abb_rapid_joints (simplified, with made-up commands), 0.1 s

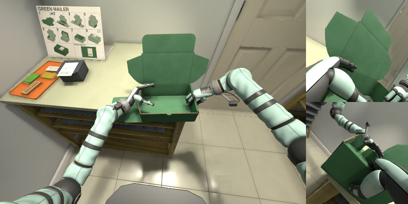R joints 53 40 -34 78 126 -88 -40, 530 -121 847, -1 23 -97, -6 97 23, 4, tips 12 32 103, 17 48 104, 4 50 103. L joints 17 13 -8 102 92 -40 29, 524 65 907, 12 -99 -8, -98 -10 -15, 81, tips 13 11 103, 18 -89 104, 3 -90 105. Torso joints 214. Base. Head 7 43. Camera 157 9 1329, 61 9 -79, 12 -99 -2
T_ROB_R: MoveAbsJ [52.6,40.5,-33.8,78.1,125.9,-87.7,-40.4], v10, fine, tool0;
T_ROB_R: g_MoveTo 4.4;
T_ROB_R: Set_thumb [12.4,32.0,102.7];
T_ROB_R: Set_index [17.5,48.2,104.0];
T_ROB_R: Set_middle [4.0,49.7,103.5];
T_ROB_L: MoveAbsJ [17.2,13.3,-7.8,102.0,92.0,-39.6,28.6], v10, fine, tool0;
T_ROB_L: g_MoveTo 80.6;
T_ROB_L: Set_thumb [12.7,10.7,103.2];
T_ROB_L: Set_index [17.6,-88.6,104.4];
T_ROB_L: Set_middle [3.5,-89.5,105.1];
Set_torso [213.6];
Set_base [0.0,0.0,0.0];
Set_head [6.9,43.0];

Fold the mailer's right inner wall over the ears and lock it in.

T_ROB_R: MoveAbsJ [52.3,39.3,-34.4,76.3,124.4,-87.5,-41.9], v80, fine, tool0;
T_ROB_R: g_MoveTo 0.0;
T_ROB_R: Set_thumb [12.8,39.5,100.2];
T_ROB_R: Set_index [16.8,42.7,101.9];
T_ROB_R: Set_middle [4.0,46.2,102.5];
T_ROB_L: MoveAbsJ [17.5,13.3,-7.8,101.5,92.2,-39.7,28.5], v20, fine, tool0;
T_ROB_L: g_MoveTo 80.2;
T_ROB_L: Set_thumb [13.1,10.0,103.3];
T_ROB_L: Set_index [17.6,-88.3,104.4];
T_ROB_L: Set_middle [2.9,-89.3,105.1];
Set_base [0.0,0.1,0.0];
